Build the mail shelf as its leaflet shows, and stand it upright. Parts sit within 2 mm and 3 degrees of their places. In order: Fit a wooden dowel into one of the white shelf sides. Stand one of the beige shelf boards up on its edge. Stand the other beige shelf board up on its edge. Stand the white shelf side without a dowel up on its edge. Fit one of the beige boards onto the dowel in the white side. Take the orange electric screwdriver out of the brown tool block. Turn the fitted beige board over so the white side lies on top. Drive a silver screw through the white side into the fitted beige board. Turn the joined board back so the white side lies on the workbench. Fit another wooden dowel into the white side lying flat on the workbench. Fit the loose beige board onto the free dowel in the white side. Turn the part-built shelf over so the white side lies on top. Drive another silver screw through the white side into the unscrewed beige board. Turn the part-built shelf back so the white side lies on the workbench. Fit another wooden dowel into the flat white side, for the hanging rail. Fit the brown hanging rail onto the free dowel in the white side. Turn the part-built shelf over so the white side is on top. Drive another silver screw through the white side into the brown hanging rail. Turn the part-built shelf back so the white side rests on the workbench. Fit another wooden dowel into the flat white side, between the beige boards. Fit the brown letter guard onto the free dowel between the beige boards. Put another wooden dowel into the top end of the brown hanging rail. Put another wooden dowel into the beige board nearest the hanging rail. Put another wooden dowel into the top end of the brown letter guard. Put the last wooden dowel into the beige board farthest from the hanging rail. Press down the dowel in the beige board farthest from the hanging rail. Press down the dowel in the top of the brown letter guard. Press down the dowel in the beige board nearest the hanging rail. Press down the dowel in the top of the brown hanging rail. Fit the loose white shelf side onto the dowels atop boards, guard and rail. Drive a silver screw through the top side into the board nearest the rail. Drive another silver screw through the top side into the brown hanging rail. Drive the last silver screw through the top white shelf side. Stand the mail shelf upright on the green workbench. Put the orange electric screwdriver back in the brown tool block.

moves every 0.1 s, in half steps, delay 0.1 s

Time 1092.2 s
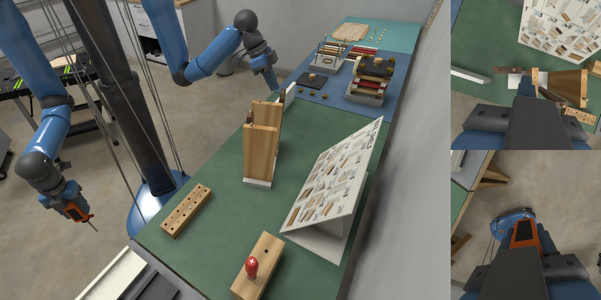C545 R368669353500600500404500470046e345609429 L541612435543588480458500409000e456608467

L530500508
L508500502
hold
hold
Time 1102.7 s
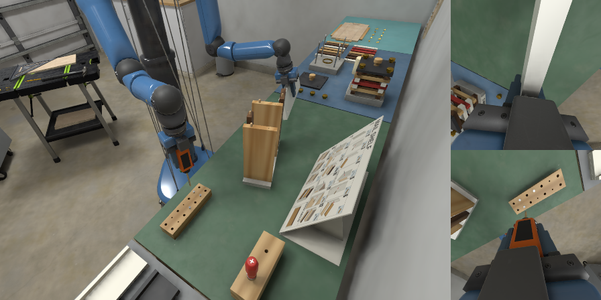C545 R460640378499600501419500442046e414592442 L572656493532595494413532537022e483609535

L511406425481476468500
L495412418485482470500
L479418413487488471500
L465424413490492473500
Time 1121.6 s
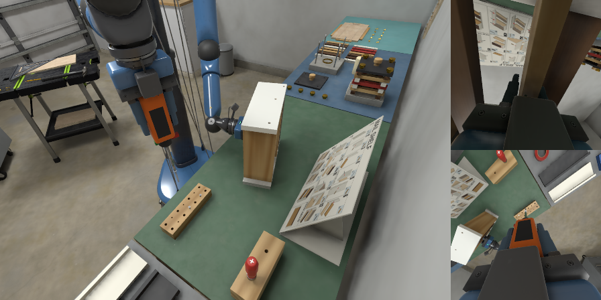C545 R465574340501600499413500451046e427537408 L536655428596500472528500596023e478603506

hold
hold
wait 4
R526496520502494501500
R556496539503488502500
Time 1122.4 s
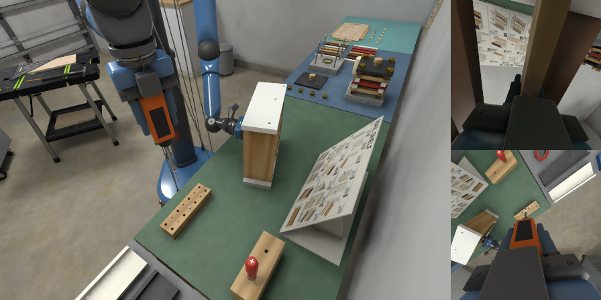C545 R465574340501600499413500451046e427537408 L536655428596500471529500596022e478603506

R579494555502484504500
R589492566502482504500
R592490572502480504500
R589490573502480504500
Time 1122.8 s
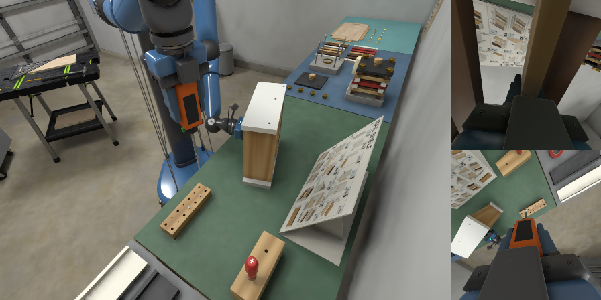C545 R480573352498600501419499441046e436535413 L536655428596500472528500596022e478603506

R584490574502480501500
R582490578500480500500
R579490583500480500500
R578488585502480501500
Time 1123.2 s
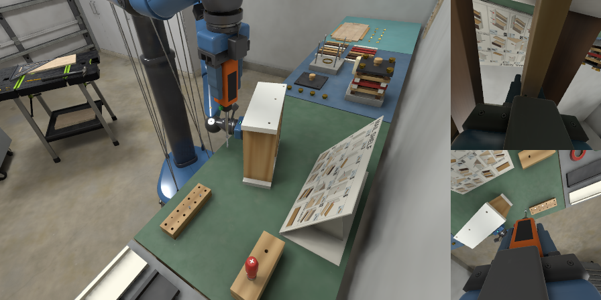C545 R497572366496600502428499431046e447532422 L536655428596500471529500596022e478603506

R574490587502482501500
R570490590501482498500
R567490592499480497500
R564490593501480498500 L500500500
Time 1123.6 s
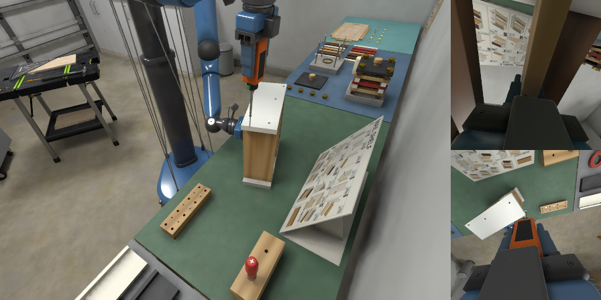C545 R517570388496600502441499419046e456530433 L536655428596499471529500596022e478603505

R562494596501480498500
R558494599501480498500
R553498600499480497500
R548500595499482497500
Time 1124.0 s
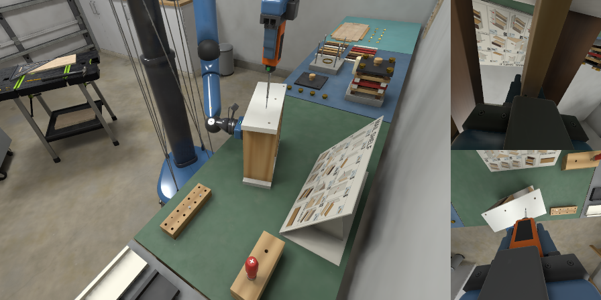C545 R529569406496600501452499412046e463529444 L536655428596499471529500596022e478603505

R536504577501486498500
R524500554501490498500
R512500528
hold
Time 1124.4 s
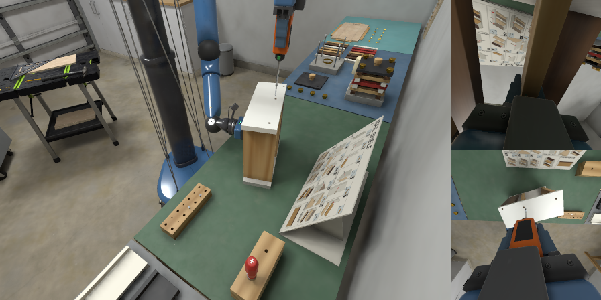C545 R539570426498600501464500407046e467529453 L536655428596499471529500596022e478603505

hold
hold
hold
hold
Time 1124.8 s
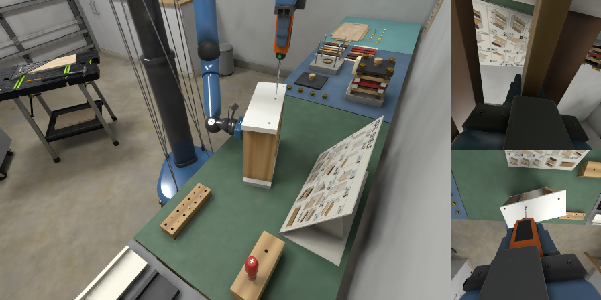C545 R540570427498600501465500406046e468529454 L536655428596499472528500596022e478603505

R498498499
hold
hold
hold
hold
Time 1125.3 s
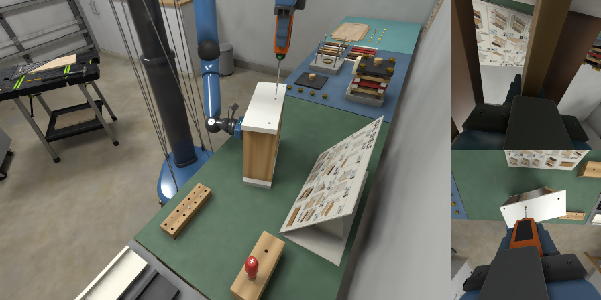C545 R539570427498600501465500406046e468529454 L536655428596499472528500596022e478603505

R500498500
R500502500
R500506500
R497510501
R497510501
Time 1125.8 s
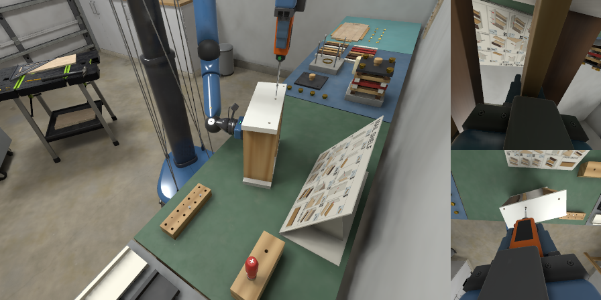C545 R540571427498600501465500406046e468530454 L536655428596499472528500596022e478603505

R500508500
R500508500
R499508502
R499508502
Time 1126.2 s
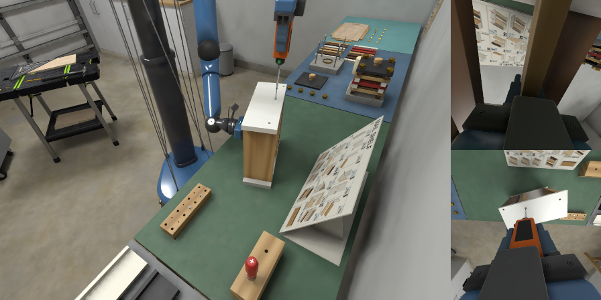C545 R539574427498600501465500406046e467532454 L536655428596499472528500596022e478603505

R500508500
R498508499
R497508501
R499508502
